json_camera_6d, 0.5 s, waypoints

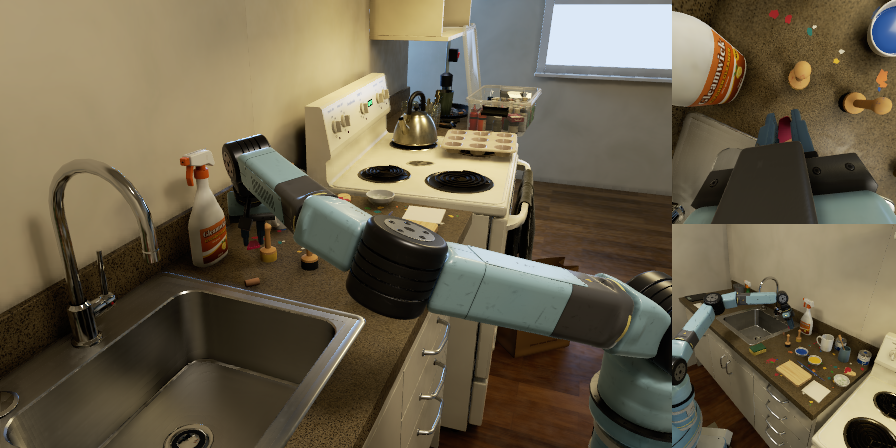R -185 30 1208, -7 70 71, 98 -8 17, 22. Camera 1507, -1 -92 -40
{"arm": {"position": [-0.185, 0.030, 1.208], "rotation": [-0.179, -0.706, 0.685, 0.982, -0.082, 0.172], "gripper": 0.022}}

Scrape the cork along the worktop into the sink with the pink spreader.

{"arm": {"position": [-0.189, 0.090, 1.215], "rotation": [-0.143, -0.709, 0.691, 0.989, -0.068, 0.135], "gripper": 0.000}}
